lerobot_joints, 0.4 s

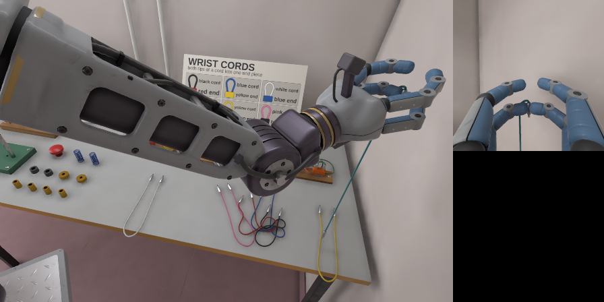R joints 9 12 114 -7 -50 93, 1007 -92 453, 97 -7 23, -8 -100 6, 18, tips 18 -11 142, 18 23 145, -18 9 130, -18 -9 130. Torso joints 300. Camera 601 -259 622, 38 63 -67, 87 -49 3
{"j1.pos": 9.5, "j2.pos": 12.3, "j3.pos": 114.0, "j4.pos": -7.1, "j5.pos": -49.8, "j6.pos": 92.6, "grip.pos": 14, "thumb_x.pos": 18.1, "thumb_y.pos": -11.1, "thumb_z.pos": 141.7, "index_x.pos": 18.4, "index_y.pos": 22.6, "index_z.pos": 145.5, "middle_x.pos": -18.4, "middle_y.pos": 8.6, "middle_z.pos": 130.4, "ring_x.pos": -18.4, "ring_y.pos": -8.7, "ring_z.pos": 130.4, "t1.pos": 299.5}

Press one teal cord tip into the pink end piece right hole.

{"j1.pos": 8.1, "j2.pos": 15.1, "j3.pos": 116.3, "j4.pos": -7.4, "j5.pos": -52.3, "j6.pos": 93.1, "grip.pos": 14, "thumb_x.pos": 18.1, "thumb_y.pos": -11.0, "thumb_z.pos": 141.7, "index_x.pos": 18.4, "index_y.pos": 22.9, "index_z.pos": 145.5, "middle_x.pos": -18.4, "middle_y.pos": -17.2, "middle_z.pos": 110.3, "ring_x.pos": -18.4, "ring_y.pos": 17.2, "ring_z.pos": 109.5, "t1.pos": 299.5}
